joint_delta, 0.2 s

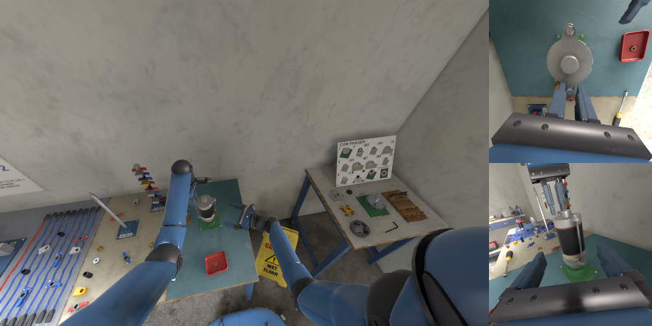R joints -2 7 64 96 -59 70, 558 -13 158, 49 87 -9, 87 -50 0, 94. L joints -8 32 75 0 -107 88, 615 138 222, 0 0 -100, -98 18 0, 21. Torso joints 790. Base. Camera 111 -15 939, 70 -13 -70, -19 -98 0

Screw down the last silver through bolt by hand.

L500501497500501785500 B500500500
